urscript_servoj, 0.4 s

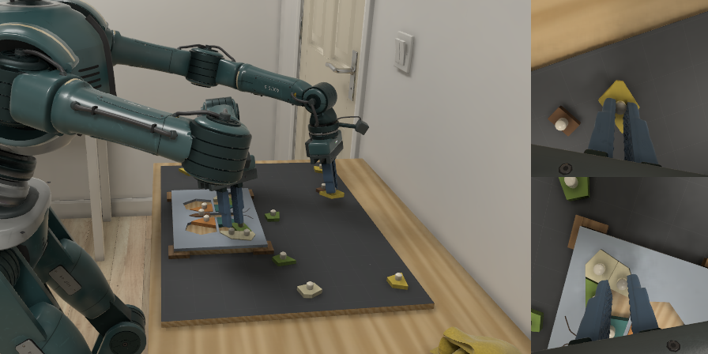R joints 79 25 -96 112 -110 94 147, 385 -77 63, 11 -16 -98, -85 -53 -1, 18. L joints 76 14 -83 53 -105 73 9, 631 96 54, 18 -10 -98, -50 -87 -1, 11. Torso joints 384. Base. Camera 281 -1110 571, 15 92 -37, 99 -14 4
servoj([1.3737, 0.4303, -1.6681, 1.9556, -1.9245, 1.6364, 2.5573]) # right
rq_move(213) # right
servoj([1.3329, 0.2511, -1.4531, 0.9274, -1.8311, 1.2744, 0.1560]) # left
rq_move(231) # left
set_torso([0.384])
set_base([0.000, 0.000, 0.0000])

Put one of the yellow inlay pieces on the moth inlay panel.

servoj([1.4346, 0.5579, -1.6541, 1.8525, -1.9153, 1.5390, 2.0746]) # right
rq_move(172) # right
servoj([1.3230, 0.4611, -1.4608, 1.3829, -1.7881, 1.3295, -0.0114]) # left
rq_move(255) # left
set_base([0.000, 0.000, 0.0002])
